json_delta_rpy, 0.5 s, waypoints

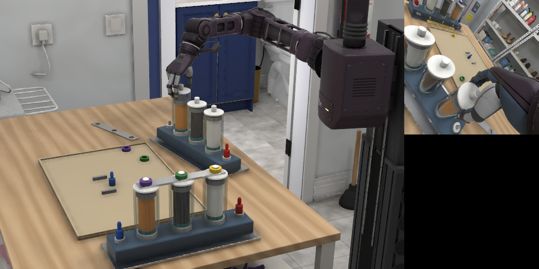R 500 -224 179, 0 0 -100, 73 68 0, 51, tips 13 8 105, 20 71 105, 5 72 105, -9 35 47, -18 36 43. Base. Camera 755 1713 847, -15 -91 -38, -99 16 1

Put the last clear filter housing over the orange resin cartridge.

{"arm": {"position": {"x": 0.0, "y": 0.0, "z": -3.4}, "grip": 0.45, "thumb": {"thumb_x": 3.0, "thumb_y": 25.0, "thumb_z": -4.0}, "index": {"index_x": -1.3, "index_y": -12.4, "index_z": -0.9}, "middle": {"middle_x": -0.1, "middle_y": -12.6, "middle_z": -2.1}, "ring": {"ring_x": -0.2, "ring_y": 0.2, "ring_z": -0.1}, "little": {"little_x": 0.4, "little_y": 0.0, "little_z": -0.1}}, "base": {"forward": 0.1, "left": 0.0, "turn_left": 0.0}}
